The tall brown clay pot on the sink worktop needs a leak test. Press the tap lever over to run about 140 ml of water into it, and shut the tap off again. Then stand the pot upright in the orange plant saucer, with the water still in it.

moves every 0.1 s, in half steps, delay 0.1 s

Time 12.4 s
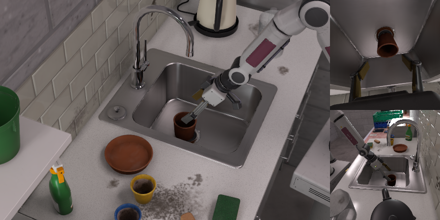C545 R527844595448583521466502406110

R526394580496504496500
R502390578493498498500
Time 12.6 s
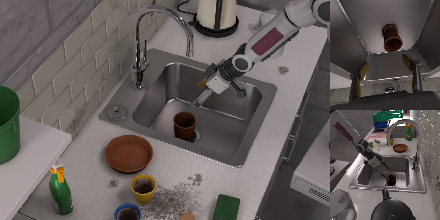C545 R530835601450584522464503407110

R481386573490494504500
R458386564488488508500
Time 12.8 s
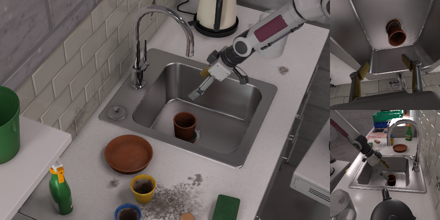C545 R532826607451585521463502407110

R445392555490484512500
R446412542493484513500
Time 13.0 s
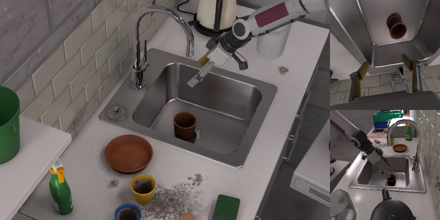C545 R529817613449584517465498406110

R455434528494486511500
R473458518
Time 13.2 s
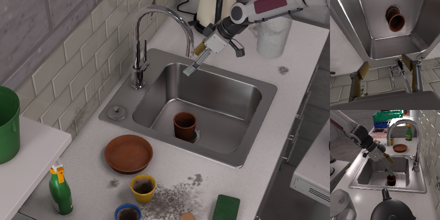C545 R525809617446583512470495405110

R484478509
R493492504500498503500
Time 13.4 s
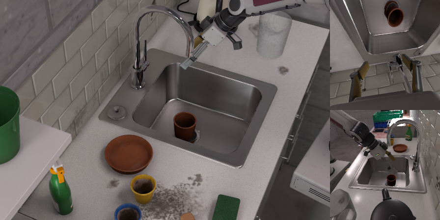C545 R522805619443582509473493404110

hold
R500500500
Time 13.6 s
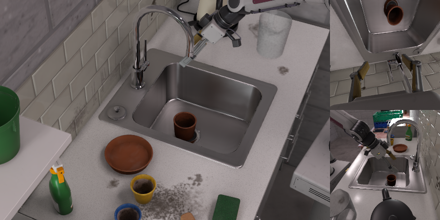C545 R521804619443582509474492404110

hold
R497498500500500500460
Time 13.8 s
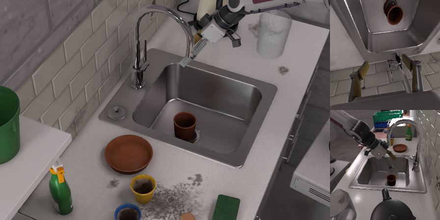C545 R521804619442581509474492404110

R486492502500500500460
R469484508500500500460
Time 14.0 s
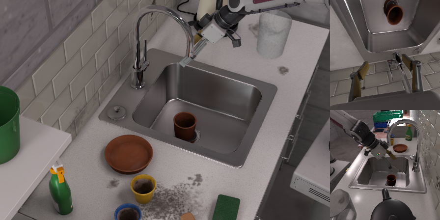C545 R521804619442581509474492404110

R446470513499500501500
R422458519499498501460
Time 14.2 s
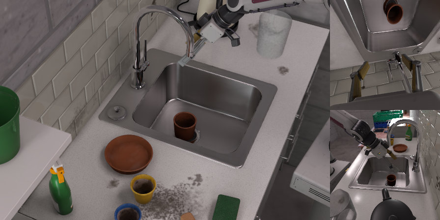C545 R519803619442581509474492404103

R399446524500498503460
R386440528500498503460
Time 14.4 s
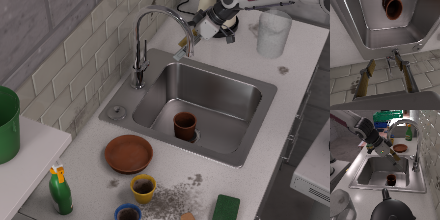C545 R514800621442581508474492404070

R383438528501500501460
R387442526501502501460
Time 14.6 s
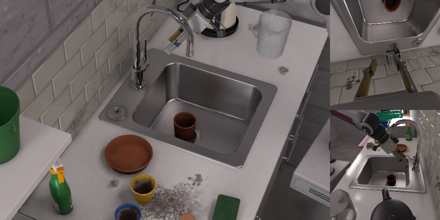C545 R505795623442581508475492404045

R397458522503502500474
R412478520
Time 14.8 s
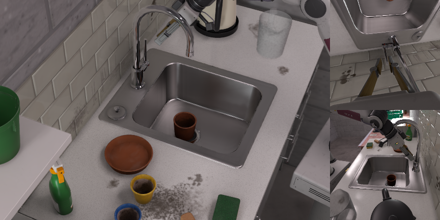C545 R496791625442581508475492403013

R432504515501502501500
R449522510
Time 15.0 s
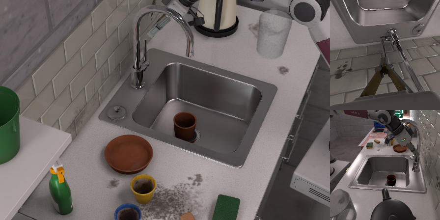C545 R489788627443581509474492404000

R463532507
R473534503
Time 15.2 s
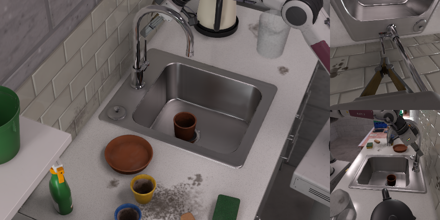C545 R484789628443581509474492404000

R487530501
R502526496
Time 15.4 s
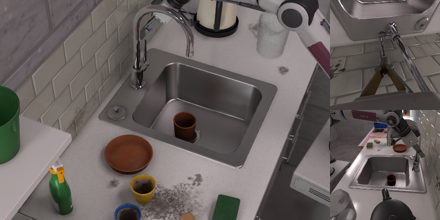C545 R482792629442581509474492404000

R519516491
R530510485
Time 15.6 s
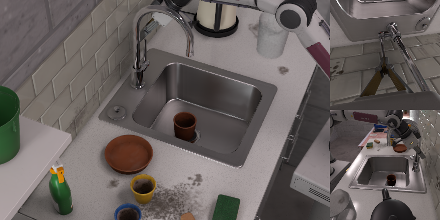C545 R481794628442581509474492404000

R542512480
R544514480
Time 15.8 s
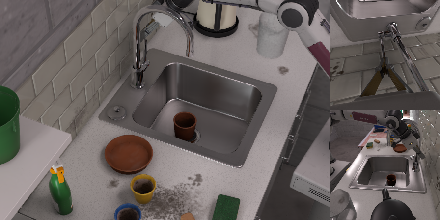C545 R482794628441580510474493404000

R536514483
hold
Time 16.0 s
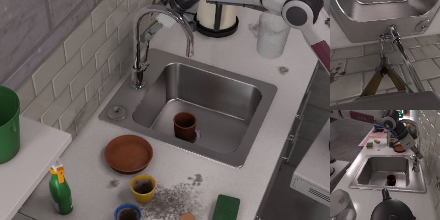C545 R484794627440580510474493404000

hold
R513512493
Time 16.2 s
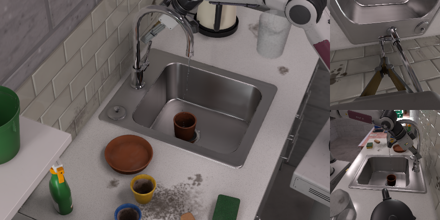C545 R486794626440580510474493404000

hold
hold
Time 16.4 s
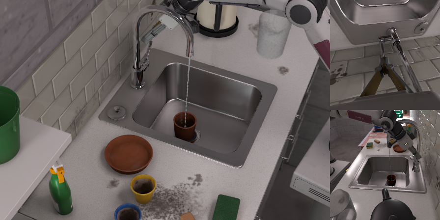C545 R486794626441580510474493404000

R506496497
R506478500
